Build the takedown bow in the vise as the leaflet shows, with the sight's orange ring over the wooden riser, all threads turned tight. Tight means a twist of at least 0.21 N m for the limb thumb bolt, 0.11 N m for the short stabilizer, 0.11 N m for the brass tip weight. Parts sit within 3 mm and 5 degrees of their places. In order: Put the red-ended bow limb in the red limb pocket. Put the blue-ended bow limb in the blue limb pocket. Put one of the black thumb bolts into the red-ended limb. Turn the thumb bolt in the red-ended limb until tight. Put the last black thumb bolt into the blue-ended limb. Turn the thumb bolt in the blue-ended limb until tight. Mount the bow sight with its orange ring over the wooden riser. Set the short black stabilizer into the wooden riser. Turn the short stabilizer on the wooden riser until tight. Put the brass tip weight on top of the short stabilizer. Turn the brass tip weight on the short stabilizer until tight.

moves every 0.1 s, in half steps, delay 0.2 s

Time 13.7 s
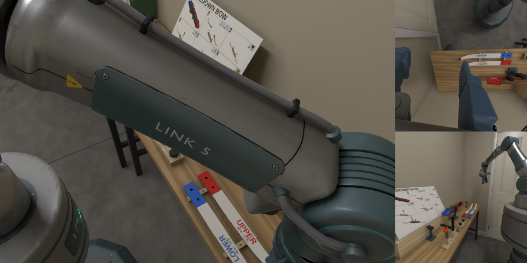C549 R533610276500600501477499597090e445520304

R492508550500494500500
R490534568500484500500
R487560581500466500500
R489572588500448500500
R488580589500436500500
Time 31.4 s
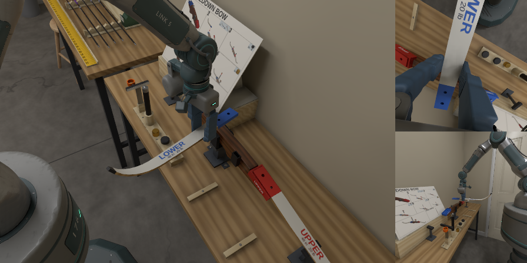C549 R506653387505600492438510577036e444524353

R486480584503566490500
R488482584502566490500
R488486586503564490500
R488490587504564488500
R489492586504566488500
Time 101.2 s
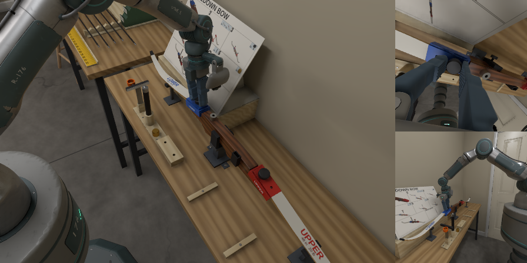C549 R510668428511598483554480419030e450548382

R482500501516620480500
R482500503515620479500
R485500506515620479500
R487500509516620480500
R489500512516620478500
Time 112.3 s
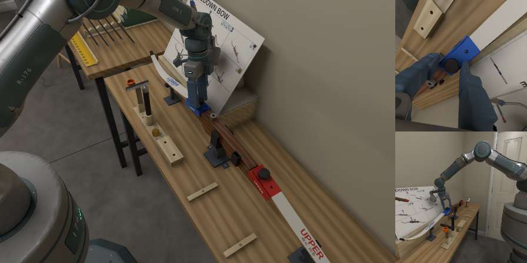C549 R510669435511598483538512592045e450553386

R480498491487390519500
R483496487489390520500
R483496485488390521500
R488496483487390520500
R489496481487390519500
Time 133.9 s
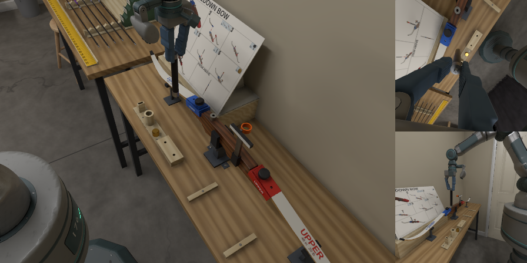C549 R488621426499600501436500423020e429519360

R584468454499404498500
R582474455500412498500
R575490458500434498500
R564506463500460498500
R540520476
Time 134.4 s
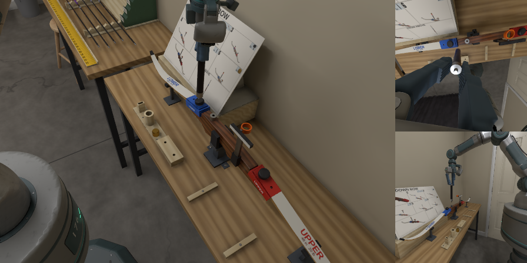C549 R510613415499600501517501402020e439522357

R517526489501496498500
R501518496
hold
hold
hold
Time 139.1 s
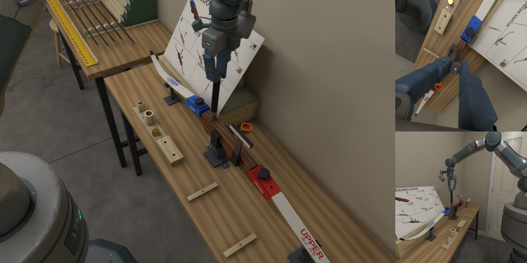C549 R521628415501600501574498567020e448530361

R502498488500624500500
R499498488498624500500
R496498488498616500500
R497498493500574500500
hold
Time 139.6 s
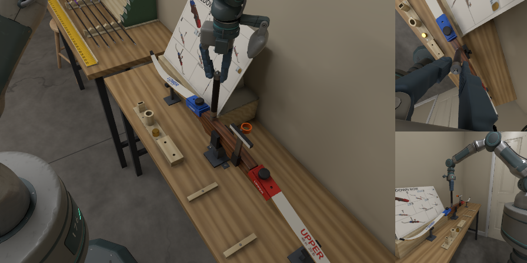C549 R522628413501600499597499474020e448530361

R502498499500506500500
hold
R502498499
R502498499500500500516
hold
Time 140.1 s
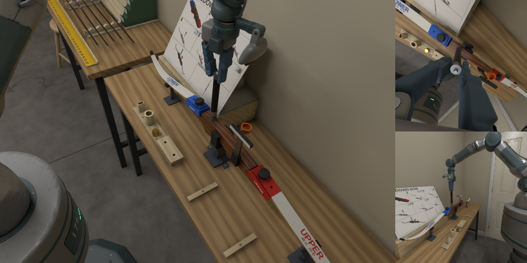C549 R521628412500600498577499436020e448530360

hold
hold
R497496497502492499500
R502494499503452500500
R507492502504406502500
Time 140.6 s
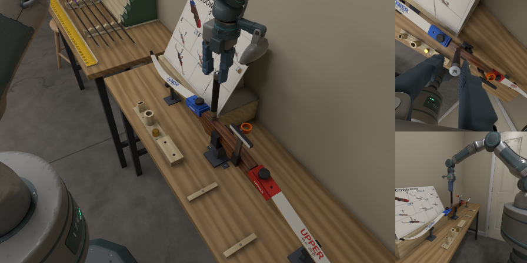C549 R522628412500600498577499436037e449530361

R507492507504382502500
R500496513503378501500
R494498513502378500500
R491496511502378500500
R491494510501378498500
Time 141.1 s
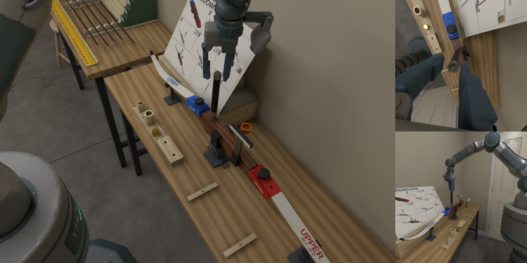C549 R523627414499600500600501509037e450531361

R488496509501378498500
R483498506500378500500
R482498502501378502500
R482498498501378502500
R483496494500380500500
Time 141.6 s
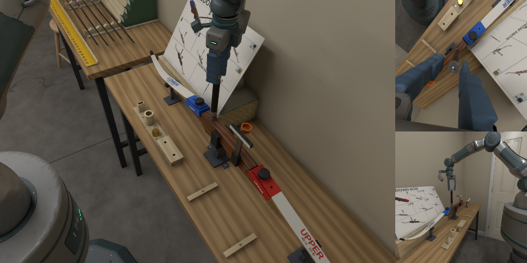C549 R520627417500600500537500593037e448531362

R484496493500380500500
R484496489502378501500
R487498486502378501500
R491498483500378500500
R495498482500378500500
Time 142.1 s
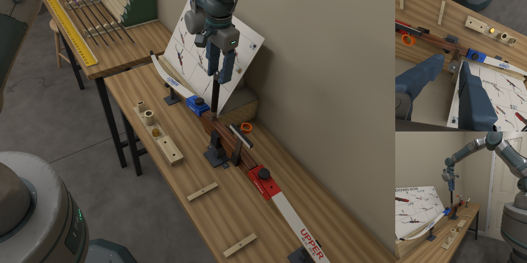C549 R516627416500600501433499574037e446529361

R497496482500378500500
R499496482500378500500
R501498482500378500500
R507498483500378500500
R510498485500378500500
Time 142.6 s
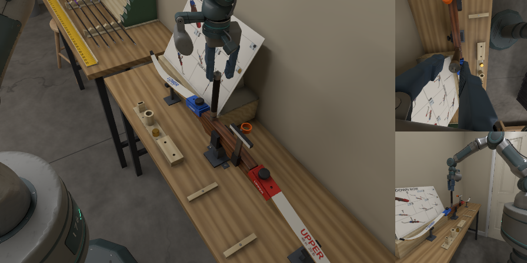C549 R516627412499600501404500473037e444527359

R512496489500378500500
R511496492502378499500
R513498494502378499500
R512498498500386500500
R506498504500428498500
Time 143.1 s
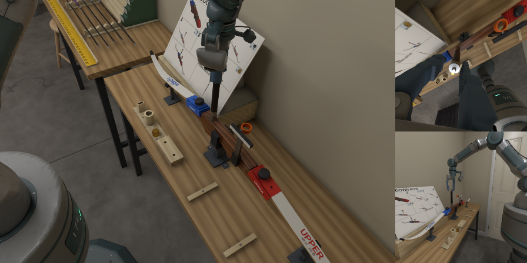C549 R518627410499600501481501402037e446527358

R501496506500472498464
R495496502
hold
hold
hold
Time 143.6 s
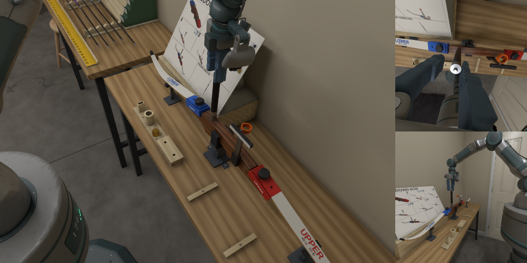C549 R520627411500600501535501406031e447528359

hold
R497498497502508501500
R494498498502550501500
R489498496502596501500
R488498499502618500500
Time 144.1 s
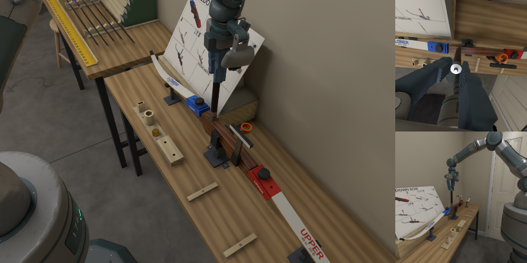C549 R520627411500600500535500406020e447528359

R488498502502622500500
R489498504502622500500
R489498505502622499500
R490498507502622499500
R492498509503622500500
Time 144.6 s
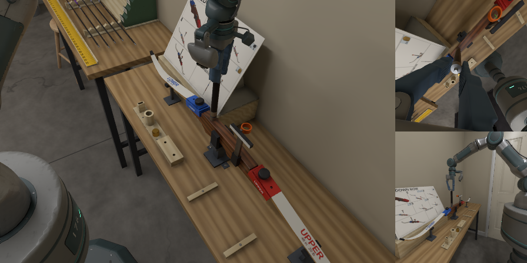C549 R518627411500600500439500421020e446527359

R497498510503622499500
R499498510502622499500
R502498510500622498500
R504498509500622498500
R506498508501624497500
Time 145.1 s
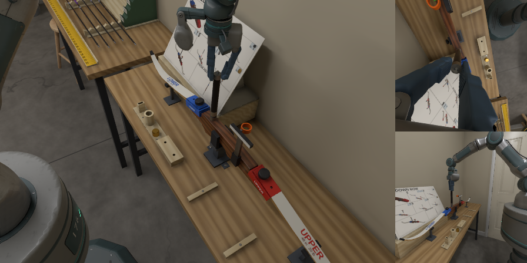C549 R516627414499600500402499520020e446528360

R508498507500624497500
R510498503501622498500
R511498501500622500500
R511498499498622499500
R510498496498622498500
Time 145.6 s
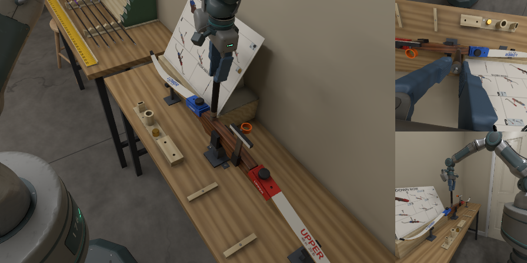C549 R518627416499600501475499597020e447530361

R509498494498622498500
R509498492497622499500
R507498490498622501500
R505498488499624502500
R502498488497624501500
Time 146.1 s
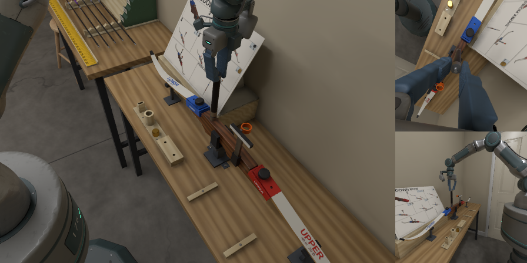C549 R521627415499600501575500566020e448531361

R499498487498622501500
R497498486500622502500
R494498487500614500500
R494498492500574500500
hold
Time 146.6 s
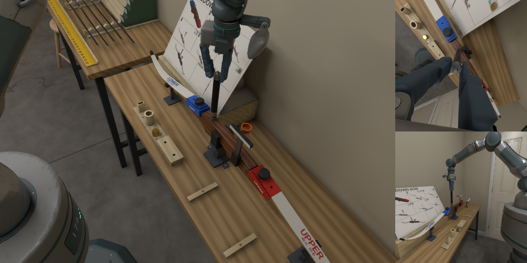C549 R522627412500600501592500461020e448530360

hold
hold
R497498497501500502516
hold
hold
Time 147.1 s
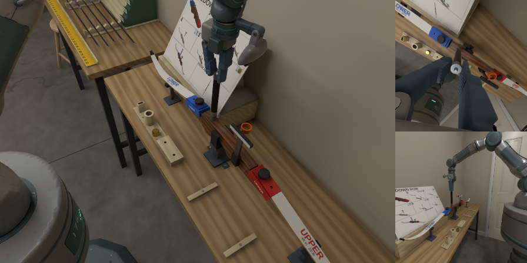C549 R521627412500600501575500434020e448529359

R499498498500500500500
R502498499500474500500
R507498502500426500500
R509498505500392500500
R505498509500380500500
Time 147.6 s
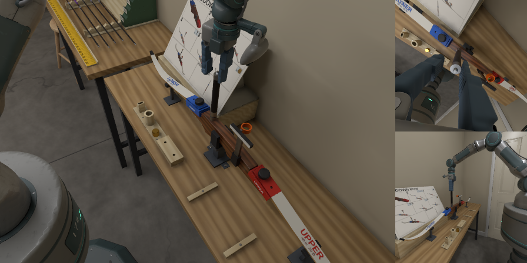C549 R521628412500600501579501439037e448529360

R499498513500378500500
R495496512502376500500
R492496511502376500500
R488496508503378499500
R485496507501378498500
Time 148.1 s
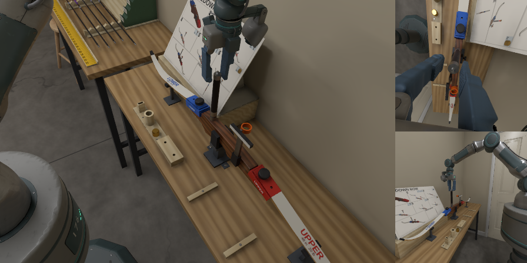C549 R522628415499600501587501549037e450532362

R484496506500378500500
R483498502500378500500
R482498497500378500500
R484496493502378500500
R484496489500378500500
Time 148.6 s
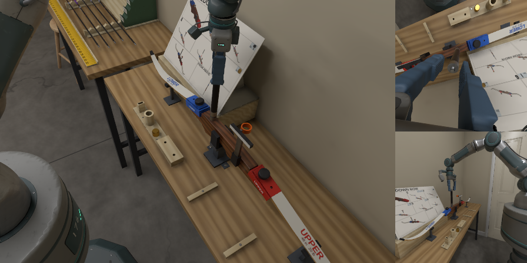C549 R519628417500600501495499600037e448531362

R486498488500378500500
R488498486500378500500
R492498483500378500500
R495496480500378500500
R498496480500376500500
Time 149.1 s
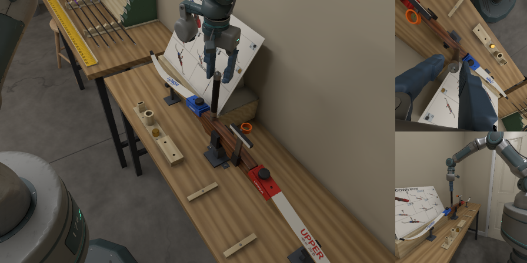C549 R516628415500600501413500550037e445528361

R501496482500376500500
R504498484500378500500
R508498486500378500500
R511498488500378500500
R512498489500378500500
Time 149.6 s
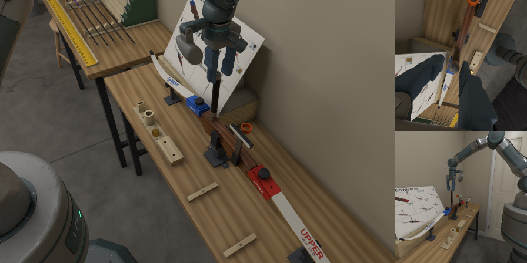C549 R516628411499600501424500435037e445526358

R512498493499378498500
R513496496499378498500
R510496501500404500500
R503498505500450500500
R496498505501486498464
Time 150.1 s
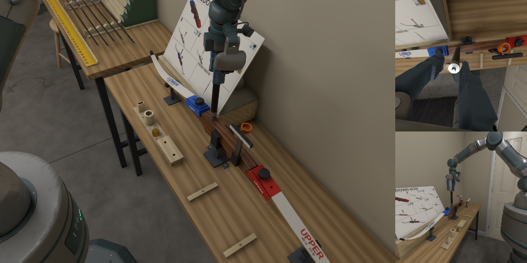C549 R520628410499600500514501401037e447528358

hold
hold
hold
hold
hold
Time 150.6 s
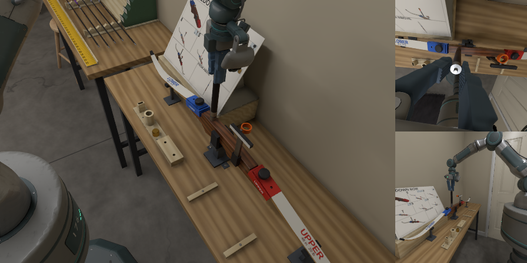C549 R520628411500600500535500406021e447528359

R496496499502528501500
R491496496502574501500
R488496498502608501500
R486496500502620500500
R488496503502622500500
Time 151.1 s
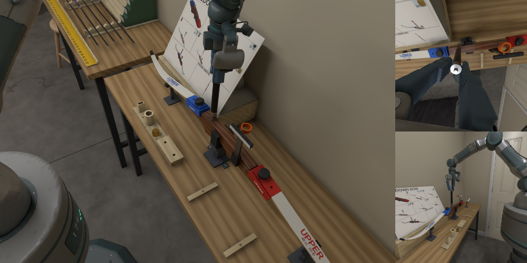C549 R519628411500600500512500401020e447528359

R489496504502624499500
R490496506502624499500
R491496508503622500500
R493496510503622499500
R496496509503622499500
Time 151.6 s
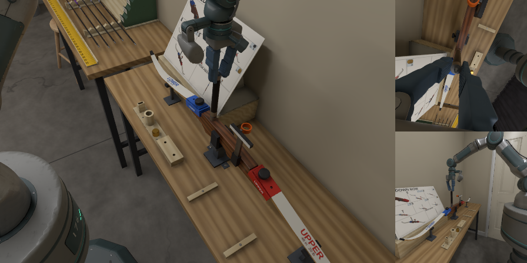C549 R517628412499600500411499455020e445527359

R501496510500622498500
R503496510500622498500
R505496509501622497500
R507496508501622497500
R508496506500622497500
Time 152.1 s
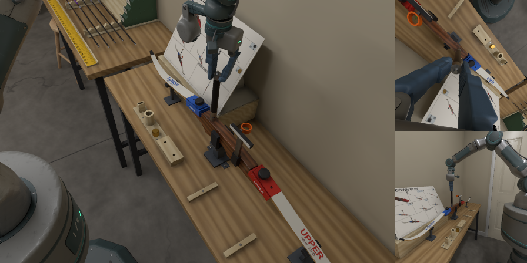C549 R517628415499600500420499560020e446529361

R511496502499622497500
R511496500498624499500
R510496498498624500500
R510496495498622498500
R508496493497622499500
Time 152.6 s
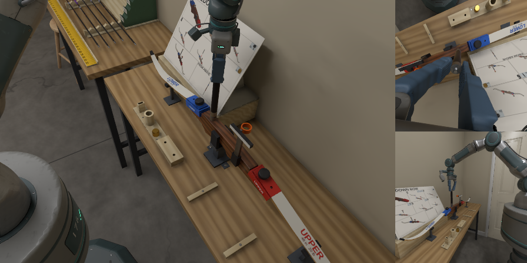C549 R519628416499600501508499600021e448530362

R506496490497622499500
R505496487500622500500
R502496487500622500500
R499496487499624502500
R498496488500624502500
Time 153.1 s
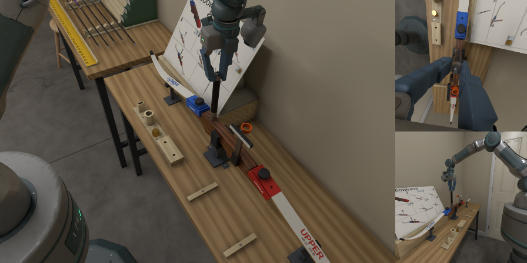C549 R522628414500600501596500527020e449530361

R495496486500622502500
R495496489501596502500
R496496493499550503500
R498496497
hold
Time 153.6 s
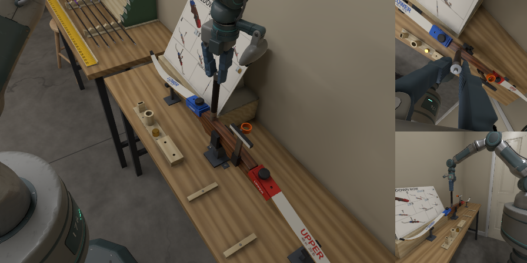C549 R521628412500600501576500435020e448529359

hold
R497496497500500500516
hold
hold
hold
hold
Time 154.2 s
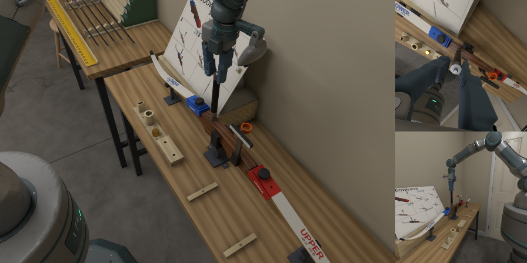C549 R521628412500600500574500433034e448529360

hold
R501496499500472500500
R507496502501426501500
R509498505501392502500
R505498509502380499500
R499498513502376499500
